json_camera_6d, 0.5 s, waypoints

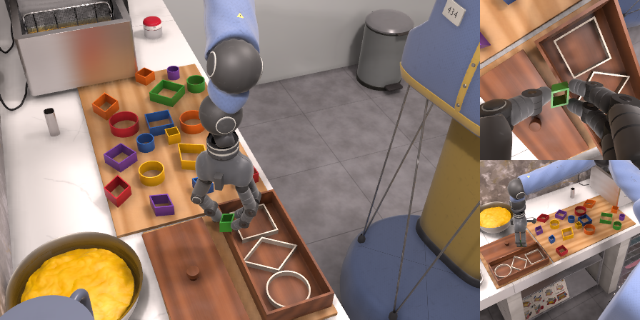R -26 114 1149, 3 74 67, 98 12 -18, 21, tips 0 -23 176, 15 21 178, -15 21 178. Base. Camera 958, 0 -75 -67
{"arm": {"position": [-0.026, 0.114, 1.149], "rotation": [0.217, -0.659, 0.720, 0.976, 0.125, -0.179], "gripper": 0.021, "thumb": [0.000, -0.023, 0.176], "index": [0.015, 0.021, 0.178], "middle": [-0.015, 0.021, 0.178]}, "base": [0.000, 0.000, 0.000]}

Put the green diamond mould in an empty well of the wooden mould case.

{"arm": {"position": [0.057, 0.140, 1.129], "rotation": [0.525, -0.577, 0.626, 0.851, 0.326, -0.413], "gripper": 0.006, "thumb": [0.000, -0.019, 0.175], "index": [0.015, 0.019, 0.177], "middle": [-0.015, 0.019, 0.177]}, "base": [0.000, 0.000, 0.000]}
